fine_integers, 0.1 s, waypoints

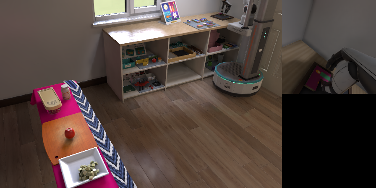R 702 -250 58, 3 1 -100, 9 -100 0, 51, tips 21 31 177, 33 103 178, 9 104 178, -14 57 87, -31 56 80. Base. Camera -2009 2561 1005, 74 -39 -54, -46 -89 1
70216,-25028,5823,-31324,-1466,-459,5143,2129,3054,17690,3334,10298,17811,920,10356,17755,-1377,5670,8741,-3090,5633,7984,0,0,0

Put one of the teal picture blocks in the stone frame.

65114,-16786,7340,-31384,-1482,-485,5088,2144,2992,17693,3335,10268,17812,919,10332,17759,-1377,5737,9409,-2999,5668,8328,23,-32,5
